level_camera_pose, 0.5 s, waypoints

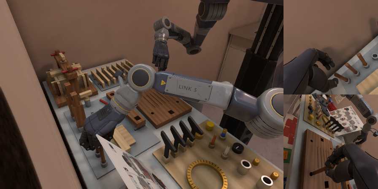R 91 429 775, -18 96 -20, 10 -19 -98, 2, tips 15 37 124, 24 54 125, 6 55 125, -10 43 56, -22 42 51. L -124 422 338, -9 100 -4, 90 10 42, 29, tips 15 -25 124, 24 -69 125, 6 -69 125, -10 -40 66, -21 -39 60. Base. Camera 549, 0 59 81, 100 0 0
R523607444482596480510481402002t500500500i500500500m500500500r500500500l500500500 L469606335491600496590510542029t500500500i500500500m500500500r500500500l500500500 B500500500

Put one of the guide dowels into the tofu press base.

R522609444487598484509485401000t500511496i499494497m500494497l501500501 L469606335491600496590510542030m500501500l500500499
